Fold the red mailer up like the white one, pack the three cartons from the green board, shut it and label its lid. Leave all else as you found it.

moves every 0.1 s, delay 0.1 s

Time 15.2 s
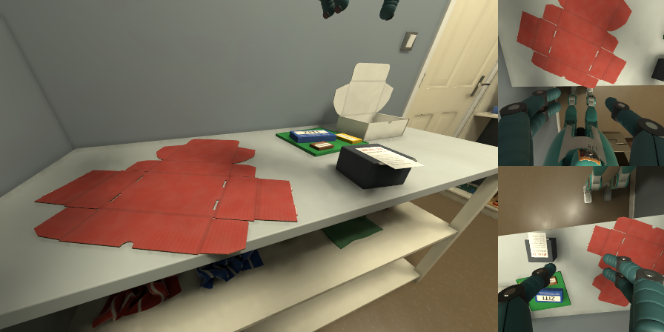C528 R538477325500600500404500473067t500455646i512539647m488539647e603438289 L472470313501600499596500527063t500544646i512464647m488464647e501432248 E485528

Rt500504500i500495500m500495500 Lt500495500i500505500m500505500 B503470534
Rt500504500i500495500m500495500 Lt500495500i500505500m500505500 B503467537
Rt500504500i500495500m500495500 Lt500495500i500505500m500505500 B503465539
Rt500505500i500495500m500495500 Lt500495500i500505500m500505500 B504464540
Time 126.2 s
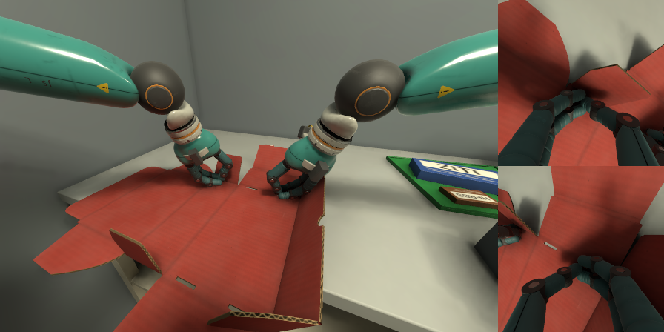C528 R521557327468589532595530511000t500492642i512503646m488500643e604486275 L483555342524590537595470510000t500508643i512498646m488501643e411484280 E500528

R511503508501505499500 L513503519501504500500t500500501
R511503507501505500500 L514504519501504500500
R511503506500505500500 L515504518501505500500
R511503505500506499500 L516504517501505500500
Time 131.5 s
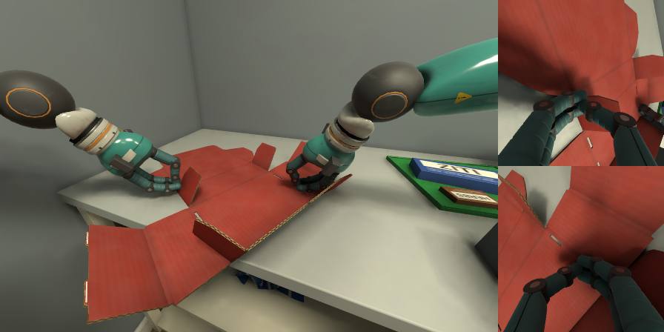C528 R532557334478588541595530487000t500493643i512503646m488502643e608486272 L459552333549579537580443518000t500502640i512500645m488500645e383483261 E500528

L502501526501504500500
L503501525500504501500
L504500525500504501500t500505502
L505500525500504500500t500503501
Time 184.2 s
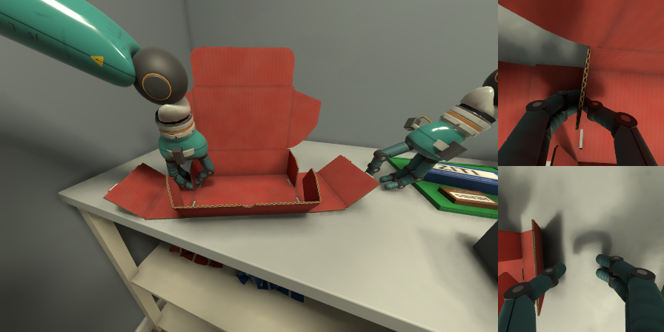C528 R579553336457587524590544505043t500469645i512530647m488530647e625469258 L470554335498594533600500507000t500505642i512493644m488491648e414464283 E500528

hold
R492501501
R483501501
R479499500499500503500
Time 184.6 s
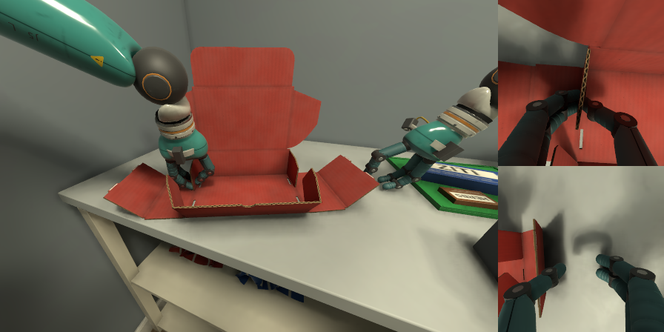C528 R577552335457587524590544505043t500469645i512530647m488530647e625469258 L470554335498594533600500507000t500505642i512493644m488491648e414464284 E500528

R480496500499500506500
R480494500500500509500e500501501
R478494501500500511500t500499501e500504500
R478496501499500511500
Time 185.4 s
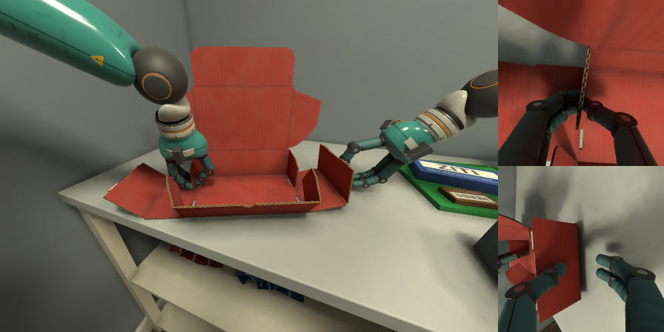C528 R556549334433571522573568504043t500470646i512530647m488530647e624476259 L470554335498594533600500507000t500505642i512493644m488491648e414464284 E500528

R480509500499500513500t500498500
R484507500500500509500
R486503501500500505500t500497501
R490499501500500504500
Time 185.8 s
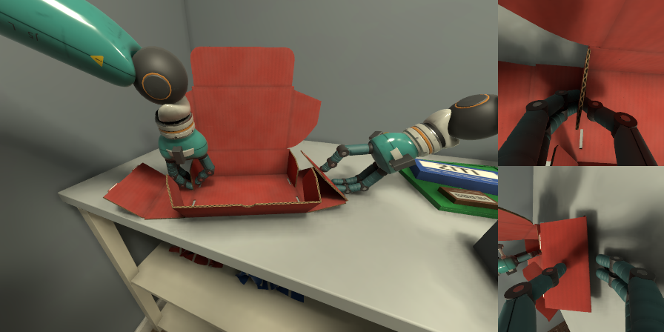C528 R549551334423560522562578504044t500469645i512530647m488530647e622484259 L470554335498594533600500507000t500505642i512493644m488491648e414463284 E500528

R494497501499500504500
R497494501499500504500
R496491502500500505500t500499500
R493488501
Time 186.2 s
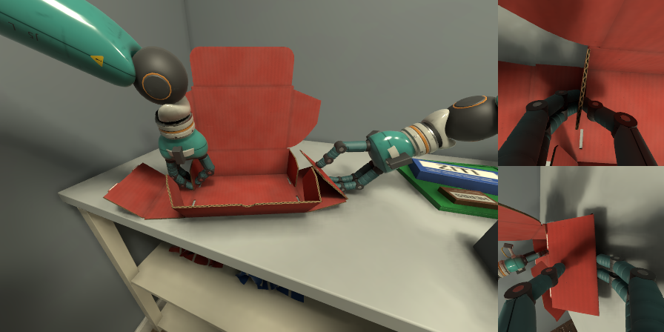C528 R547547334419555522557582503046t500468646i512531647m488530647e623486258 L470554335498594533600500507000t500505642i512493644m488491648e414464284 E500528

R490486501500500500500
R487486501500500496500
R484488501500500493500t500501499
R482491501500500491500
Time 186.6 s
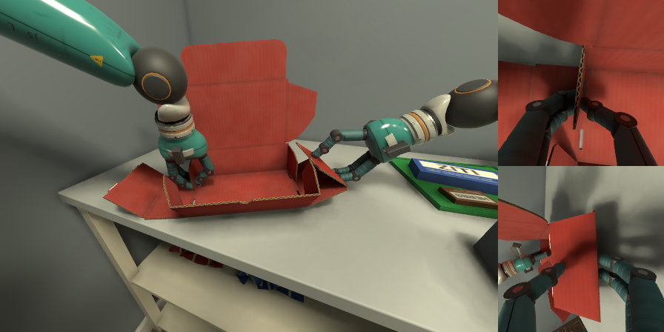C528 R542541333422559522561579503046t500467646i512531647m488531647e622480260 L469554335498594533600500508000t500505642i512492645m488491647e414464283 E500528

R480493501500500490500m500499499
R479494501500500488500i500498500
R478495501500500487500e480464520
R479497501500500486500t500503500i500497500m500496500
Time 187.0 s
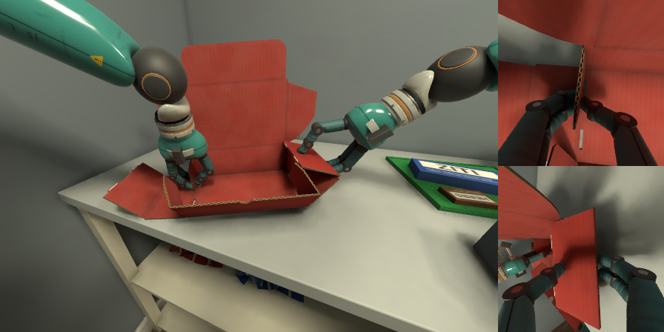C528 R534539333433571522573568504047t500467645i512531647m488532646e617467267 L469554335498594533600500508000t500505642i512492645m488491648e414464283 E500528

R481499501500500484500t500506499i500495499m500494499
R483501500500500483500i500496499
R486501501501500484500i500496499m500494499
R492501501500500489500m500493499
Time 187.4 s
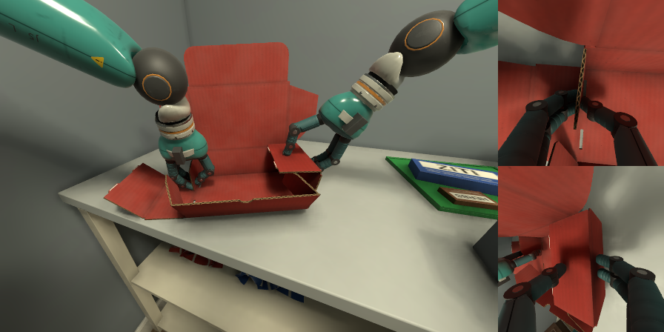C528 R528538333452584524587549505043t500470645i512529646m488532646e604452275 L470555335498594533600500507000t500505642i512492645m488491647e414464283 E500528

hold
R500502502500500499500
Rt500504500m500495500
hold
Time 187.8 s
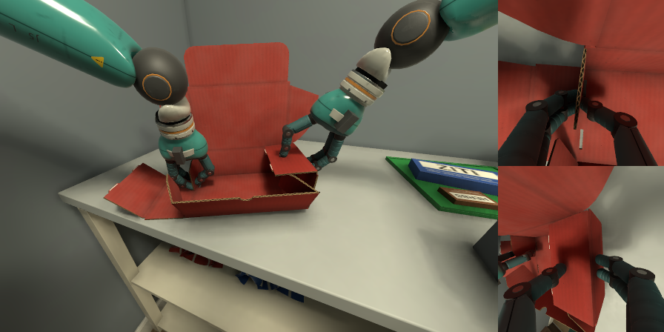C528 R527539333455586524589545505043t500470645i512529646m488531647e601450276 L470554335498594533600500507000t500505642i512492645m488491648e414464283 E500528

Rt500503500i500498500m500497500
R499502502500500498500t500501500i500499500m500498500
R499503502500500496500t500499500i500501500m500500499
R499503502500500494500t500497500i500502500m500502500
R499503502500500495500t500496500i500504500m500503500
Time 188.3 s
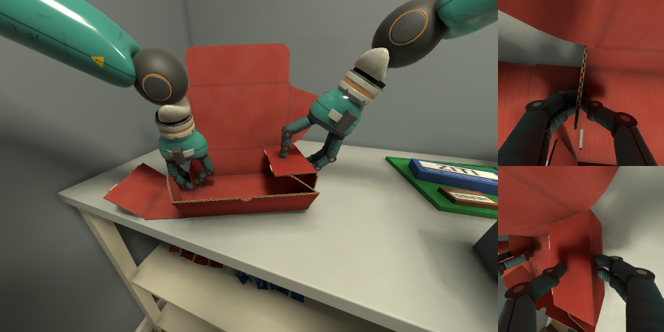C528 R527539333458588524591542505044t500470645i512530647m488532647e599448277 L470554335498594533600500507000t500505642i512493645m488491648e414464283 E500528

R499504500501501499500t500494500i500505500m500504500
R500506498502501504500t500487500i500512500m500511500
R501506496502501507500t500486500i500510500m500510499
R501507495502502509500t500487500
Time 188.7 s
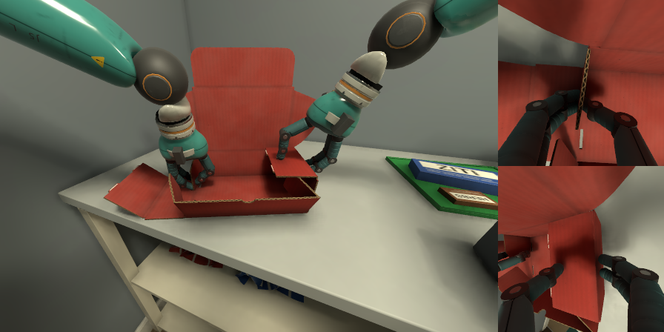C528 R527540332458587527590543505060t500461645i512537647m488539647e600448276 L470554335498594533600500507000t500505642i512493644m488491648e415464283 E500528

R501507496503502509500t500491500m500502500
R500506496503502509500
R500504498t500498500
R500503500500500502500t500501500m500499500
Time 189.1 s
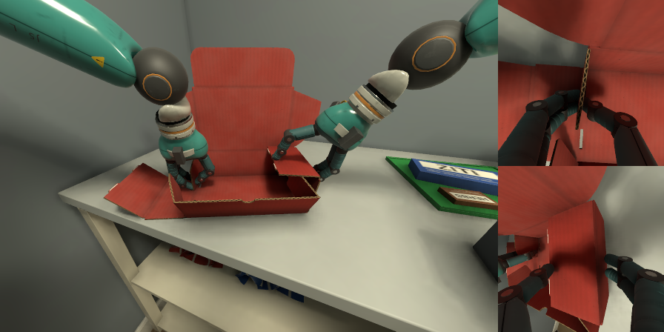C528 R527542330448579531584554504076t500450645i512542647m488543647e604450274 L470554335498594533600500507000t500505642i512493644m488491648e415464283 E500528

Rt500503500
R500502501500500500500i500498500m500498500
Rt500513500i500491500m500492500
Rt500521498i500485498m500485498
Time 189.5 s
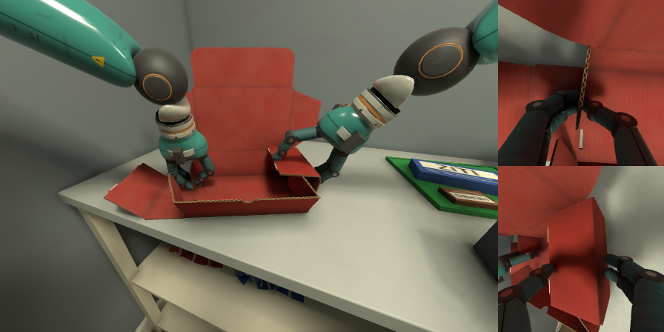C528 R527542329447579532584555505074t500451645i512542647m488543647e605451274 L470554335498594533600500507000t500505642i512493644m488491648e415464283 E500528

Rt500519499i500488499m500487499 Lt500480488i500519492m500522489
Rt500514499i500491499m500489499 L499510501t500493497i500507498m500508497
R500501502t500506500 L499509501t500501500i500499500m500499500
Rt500504500i500498500m500494500 L498507501t500502500i500498500m500498500
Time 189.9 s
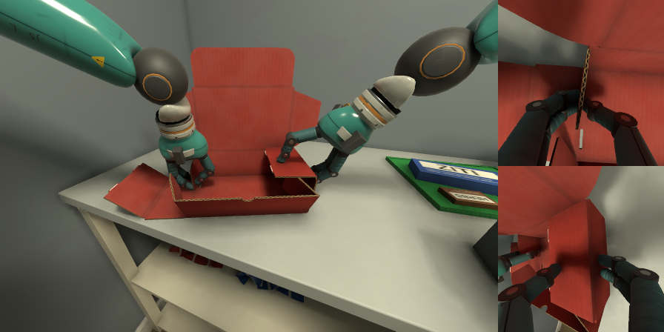C528 R527542329447579532584555505055t500462645i512532646m488537646e605451274 L470554335498594533600500507000t500505642i512492645m488490648e415464283 E500528

L498505500t500503500i500497500m500497500
Rt500504500i500499500m500496500 L497501499499500500500t500503500i500496500m500495501
Rt500503500i500500501 L496496496501500500500t500515501i500487501m500483500
Rt500502500m500497500 L495490494502500500500t500519502i500484501m500477499
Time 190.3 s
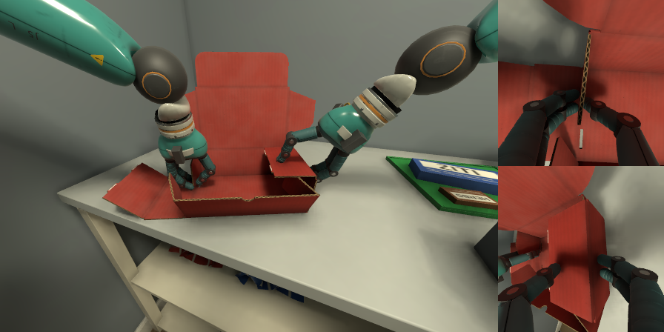C528 R527542329447579531584555505055t500461645i512532646m488536647e605450274 L469554334498595532600500507003t500509643i512489645m488489647e414463283 E500528

Rt500501500i500501500 L494487493503500500500i500486501m500485499
Rm500498500 L494486493503500501500m500494500
L495487491503499501500t500504501
Rt500501500i500501500 L498491484505493501500
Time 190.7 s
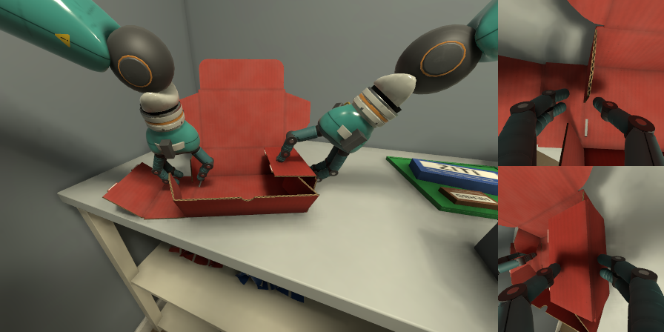C528 R527542330447579532584554505056t500461645i512532646m488536647e605450274 L467548331497593537600500507038t500527645i512474646m488471647e409458280 E500528

Rt500501500 L501494477507487502500m500501500
Rt500501500 L502495474507484503500i500499500
Rt500500499 L503495474507484503500
Rt500500499m500499500 L503495474508484502500
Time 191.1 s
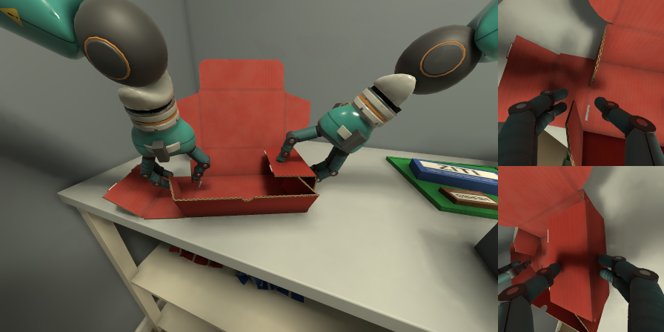C528 R527542330447579531584554505057t500461645i512533646m488536647e605450274 L467544322487589545597501526039t500529646i512473646m488472647e411457281 E500528

Rt500501500 L502495476508485502500e516500507
R500502500t500501501 L501497485505490501500
hold
hold
